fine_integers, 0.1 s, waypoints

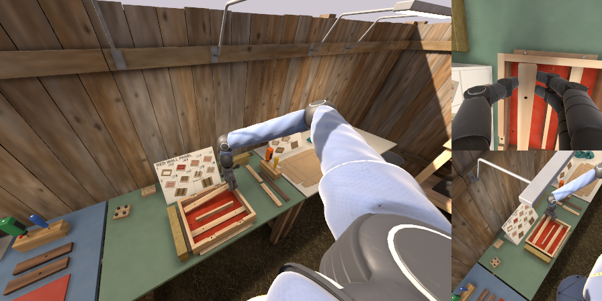R 716 -385 141, 10 -14 -99, -100 -1 -10, 28, tips 0 -26 176, 15 25 178, -15 25 178. Base. Camera 134 -50 930, 71 -37 -60, -47 -88 0
71598,-38475,14115,22029,-21859,2612,2797,0,-2576,17598,1517,2454,17771,-1517,2489,17765,0,0,0

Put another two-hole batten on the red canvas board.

71620,-37996,11094,22072,-21545,2975,1326,0,-331,16708,1517,667,17188,-1517,790,17166,22,5,-1
